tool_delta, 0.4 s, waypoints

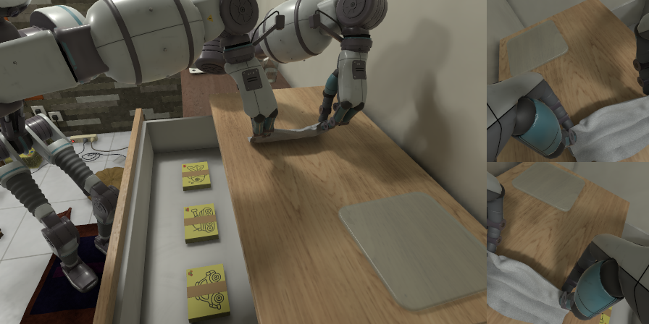R 46 364 589, 8 93 35, 25 32 -91, 0, tips 22 48 152, 25 67 154, 9 56 79. L 206 365 628, -24 94 26, -24 -32 92, 0, tips 23 -49 151, 25 -68 153, 9 -56 79. Camera 1377, 1 62 79, 100 -1 0

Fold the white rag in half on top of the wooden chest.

R498536510495500499500t501514495i502487495m500500500 L499463510507500501500t504470486i506529486m500500500
